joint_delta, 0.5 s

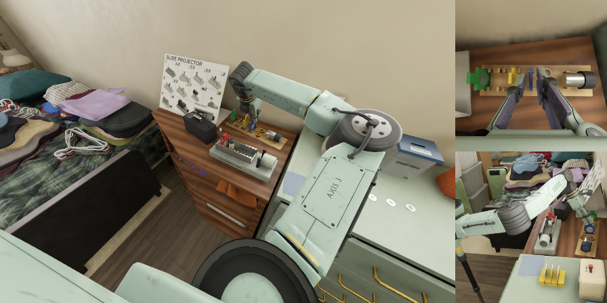R joints 30 107 -88 93 -103 86 81, 852 123 917, 47 -15 -87, -31 -95 0, 20. Torso joints 591. Camera 231 27 1322, 65 24 -72, 34 -94 0

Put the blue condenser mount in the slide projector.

R501488488509487490510500
